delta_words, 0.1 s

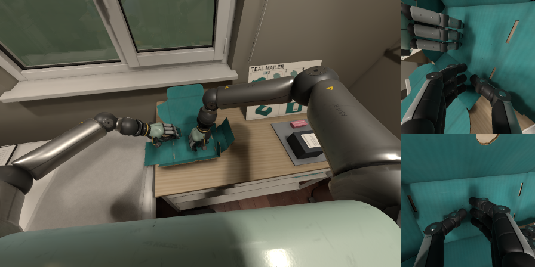R -18 647 374, -20 98 -3, -96 -20 -19, 4, tips 0 -11 144, 23 10 147, 0 11 147, -23 11 147. L -136 616 416, 70 67 25, -62 74 -24, 5, tips 0 13 145, 23 -11 147, 0 -10 147, -23 -9 146. Base. Head -5 55. Camera 669, 0 82 57, 100 0 0

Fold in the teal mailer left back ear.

R right 1 down 10 near 1 tipaway 0 open 16t500484505i500500500m500500500r500500499 L right 6 down 15 away 11 tipaway 0t500500500i500500500m500500500r500497501 E500500
